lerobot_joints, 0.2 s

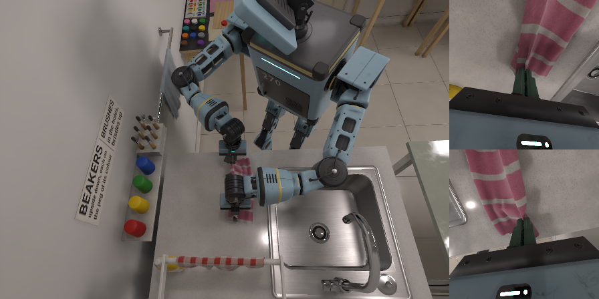R joints 94 15 -91 100 71 -85 44, 441 8 968, 18 6 -98, 66 -75 8, 3. L joints 90 22 -78 70 69 -88 -92, 600 158 971, 15 4 -99, -66 75 -7, 2. Torso joints 494. Base. Camera 726 361 1975, -27 -37 -89, -66 75 -11
{"right_j1.pos": 94.2, "right_j2.pos": 14.8, "right_j3.pos": -90.5, "right_j4.pos": 100.2, "right_j5.pos": 70.7, "right_j6.pos": -84.7, "right_j7.pos": 44.3, "right_grip.pos": 3, "left_j1.pos": 90.4, "left_j2.pos": 22.5, "left_j3.pos": -77.9, "left_j4.pos": 70.3, "left_j5.pos": 68.7, "left_j6.pos": -88.4, "left_j7.pos": -92.0, "left_grip.pos": 2, "t1.pos": 493.5, "forward.pos": 0.0, "left.pos": 0.0, "turn_left.pos": 0.0}

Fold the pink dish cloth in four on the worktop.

{"right_j1.pos": 93.6, "right_j2.pos": 15.6, "right_j3.pos": -90.8, "right_j4.pos": 99.7, "right_j5.pos": 70.3, "right_j6.pos": -83.9, "right_j7.pos": 43.4, "right_grip.pos": 3, "left_j1.pos": 90.1, "left_j2.pos": 21.0, "left_j3.pos": -78.3, "left_j4.pos": 68.5, "left_j5.pos": 67.9, "left_j6.pos": -87.5, "left_j7.pos": -92.3, "left_grip.pos": 3, "t1.pos": 493.6, "forward.pos": -0.2, "left.pos": -0.1, "turn_left.pos": 0.0}
